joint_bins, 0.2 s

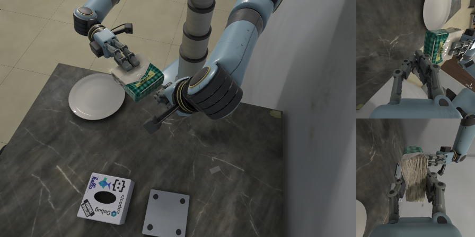R joints 0 16 105 91 -55 16, 491 -134 931, 55 83 -10, 1 11 99, 32. L joints 65 -14 34 27 -110 165, 576 -16 948, -33 -46 -83, -47 -68 56, 0. Torso joints 445. Camera 833 59 1400, -43 -5 -90, -22 97 5

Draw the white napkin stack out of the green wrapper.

131 128 122 133 123 123 61 122 132 132 140 129 128 98 128
